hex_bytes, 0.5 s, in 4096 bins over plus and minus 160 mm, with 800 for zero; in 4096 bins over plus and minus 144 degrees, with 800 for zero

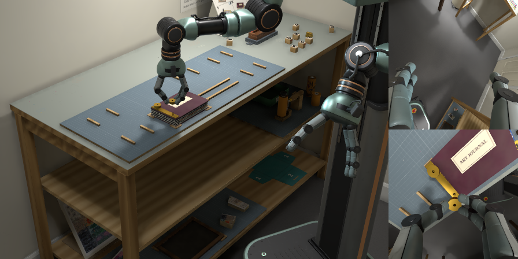R -63 906 1626, 0 100 0, 97 0 22, 14, tips 0 -16 145, 12 16 146, -12 15 146. L 289 726 1044, -38 77 -51, -91 -40 7, 126, tips 0 75 145, 12 -74 147, -12 -74 147. Base. Camera 1008, 1 53 85, 100 -1 0

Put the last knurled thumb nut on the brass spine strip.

80281095F803801800FFF800800800800800800800800800800800800800800800000800800800800800800800800800800800800
